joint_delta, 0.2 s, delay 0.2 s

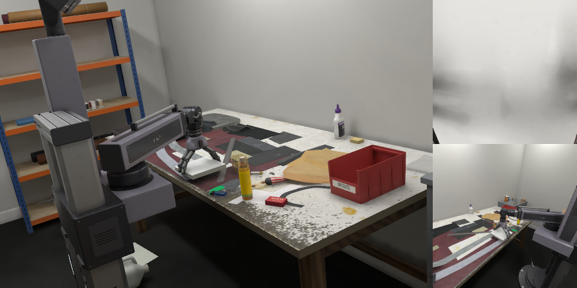R joints -35 2 10 0 -90 35, 453 282 38, 0 0 -100, 100 0 0, 126, tips 18 -91 135, 18 90 136, -18 90 136, -18 -92 135. Torso joints 675. Camera -327 -1371 667, 45 85 -28, 85 -50 -14

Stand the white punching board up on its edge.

Rt500527511i500459513m500458514r500545514 T501
